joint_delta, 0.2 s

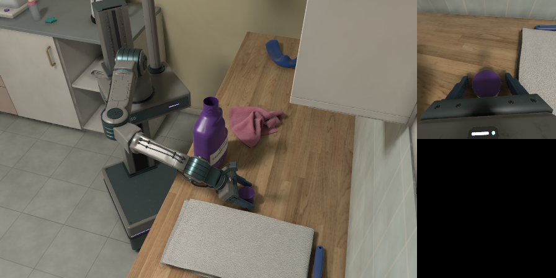R joints 33 91 88 66 -56 45 -45, 789 143 24, 34 70 -62, 90 -44 0, 84. Torso joints 550. Camera 1472 -362 1092, -64 33 -69, 46 89 -1

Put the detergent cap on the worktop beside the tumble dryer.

R519477525518496527522500 T501
